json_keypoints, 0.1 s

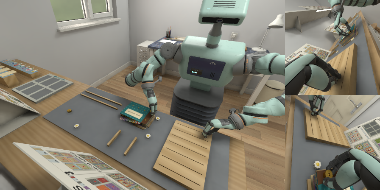R 476 -164 874, 0 0 -100, 76 65 0, 14, tips 11 24 104, 20 51 106, 5 51 105. L 481 96 857, 24 -34 -91, -51 76 -41, 0, tips 12 -40 100, 21 -41 105, 3 -40 104. Base. Camera 957 35 1345, -72 -38 -58, -48 88 2
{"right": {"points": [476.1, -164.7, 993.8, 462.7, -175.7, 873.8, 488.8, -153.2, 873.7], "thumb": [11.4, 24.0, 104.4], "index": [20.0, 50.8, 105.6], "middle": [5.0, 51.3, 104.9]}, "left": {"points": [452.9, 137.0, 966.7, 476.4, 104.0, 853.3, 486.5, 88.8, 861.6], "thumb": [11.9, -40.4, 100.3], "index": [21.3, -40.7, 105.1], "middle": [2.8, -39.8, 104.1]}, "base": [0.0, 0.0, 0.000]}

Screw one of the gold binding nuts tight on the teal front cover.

{"right": {"points": [477.1, -164.8, 993.0, 469.0, -171.0, 873.0, 484.2, -157.9, 873.0], "thumb": [13.2, 32.7, 102.3], "index": [19.0, 46.3, 104.3], "middle": [4.9, 46.5, 102.8]}, "left": {"points": [453.5, 136.5, 963.5, 476.2, 103.6, 849.9, 486.3, 88.4, 858.1], "thumb": [8.0, -34.7, 102.2], "index": [22.0, -40.9, 104.6], "middle": [2.7, -40.7, 105.1]}}
